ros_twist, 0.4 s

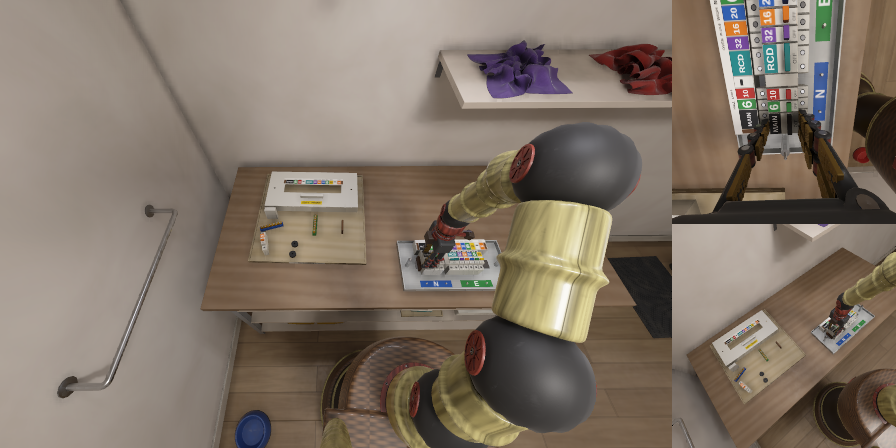R 484 -102 900, 0 0 -100, -100 -9 0, 44. Base. Camera 49 195 1759, 54 4 -84, 8 -100 0

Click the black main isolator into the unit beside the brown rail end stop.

twist: {linear: {x: -0.003, y: 0.000, z: 0.002}, angular: {x: 0.00, y: 0.00, z: 0.00}}
gripper: {position: 0.056}
cmd_vel: {linear: {x: 0.000, y: 0.000}, angular: {z: 0.000}}
